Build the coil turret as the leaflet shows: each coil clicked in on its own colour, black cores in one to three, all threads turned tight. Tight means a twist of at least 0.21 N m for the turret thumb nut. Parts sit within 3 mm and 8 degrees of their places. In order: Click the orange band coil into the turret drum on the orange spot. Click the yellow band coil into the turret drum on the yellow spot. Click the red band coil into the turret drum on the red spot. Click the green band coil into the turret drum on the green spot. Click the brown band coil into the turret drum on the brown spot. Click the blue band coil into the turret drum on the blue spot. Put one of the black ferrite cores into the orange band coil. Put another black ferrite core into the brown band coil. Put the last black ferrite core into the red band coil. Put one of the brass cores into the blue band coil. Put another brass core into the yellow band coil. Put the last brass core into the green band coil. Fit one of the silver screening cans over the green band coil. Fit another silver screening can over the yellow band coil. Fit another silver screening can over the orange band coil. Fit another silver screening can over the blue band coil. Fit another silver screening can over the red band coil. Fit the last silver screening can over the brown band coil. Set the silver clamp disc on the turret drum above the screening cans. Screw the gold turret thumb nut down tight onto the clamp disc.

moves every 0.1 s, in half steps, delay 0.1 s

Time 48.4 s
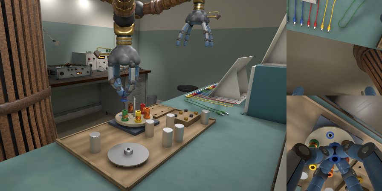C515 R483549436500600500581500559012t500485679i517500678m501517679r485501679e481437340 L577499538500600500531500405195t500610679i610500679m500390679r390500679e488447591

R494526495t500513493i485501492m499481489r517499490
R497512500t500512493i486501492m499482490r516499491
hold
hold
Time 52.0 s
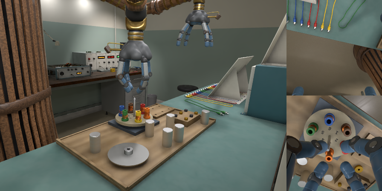C515 R494543435500600500581500559040t500470679i530500679m500530679r470500679e482431340 L577499538500600500531500405195t500610679i610500679m500390679r390500679e488447591

hold
hold
R497500500
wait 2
Ri501500500
Rt500489504i517500505m500511504r484500505
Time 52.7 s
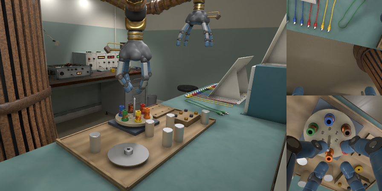C515 R494543435500600500581500559040t500470679i530500679m500530679r470500679e482431340 L577499538500600500531500405195t500610679i610500679m500390679r390500679e488447591

Rt500463508i556500507m500537508r449500508
Rt500441504i583500497m500563504r406500492
Rt500433496i596500476m500568497r405500478
Rm500549492r436500476
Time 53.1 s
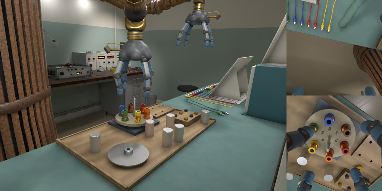C515 R493543435500600500581500559128t500425686i591500685m500573687r406500685e482431340 L577499538500600500531500405195t500610679i610500679m500390679r390500679e488447591

Rt500476494m500525493
Ri515500489r485500489
Ri507500494
hold
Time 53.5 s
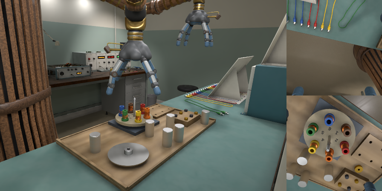C515 R494543435500600500581500559195t500391679i643500660m500609679r358500661e482431340 L577499538500600500531500405195t500610679i610500679m500390679r390500679e488447591

Rr498500498
Rt500506500m500497500
R497490500t500512500m500491500
R496478498t500512500m500488500
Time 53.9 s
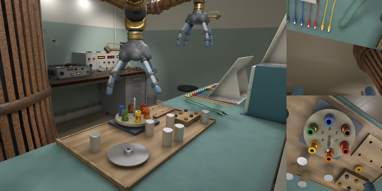C515 R493543435500600500581500559195t500393679i646500657m500608679r356500659e482431340 L577499538500600500531500405195t500610679i610500679m500390679r390500679e488447591

R496470498t500509500m500488500
R497464500t500506500m500488500e503472498
R500450500t500505500m500488500e503464498
R500436500t500505500m500488500e501456494
